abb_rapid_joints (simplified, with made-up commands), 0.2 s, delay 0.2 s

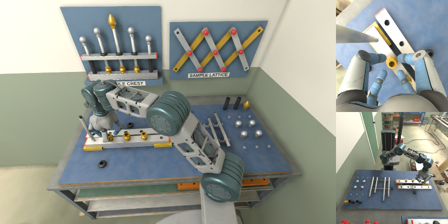R joints 9 -69 38 65 5 67 136, 502 415 117, 12 13 -98, 15 -98 -12, 46, tips 0 -32 157, 32 0 157, 0 32 157, -32 0 157. Torso joints 585. Base. Head -4 43. Camera 23 158 683, 73 -5 -68, -6 -100 0
MoveAbsJ [9.3,-68.6,37.6,65.2,4.7,67.1,136.4], v10, fine, tool0;
g_MoveTo 45.6;
Set_thumb [0.0,-32.2,157.0];
Set_index [32.3,0.0,157.1];
Set_middle [0.0,32.3,157.1];
Set_ring [-31.9,0.0,157.0];
Set_torso [585.0];
Set_base [0.0,0.0,0.0];
Set_head [-3.7,42.9];

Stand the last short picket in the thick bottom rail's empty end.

MoveAbsJ [14.1,-69.9,31.2,69.3,3.4,70.1,134.5], v200, fine, tool0;
g_MoveTo 46.1;
Set_thumb [0.0,-32.7,157.0];
Set_index [32.7,0.0,157.1];
Set_middle [0.0,32.4,157.0];
Set_ring [-32.7,0.0,156.9];
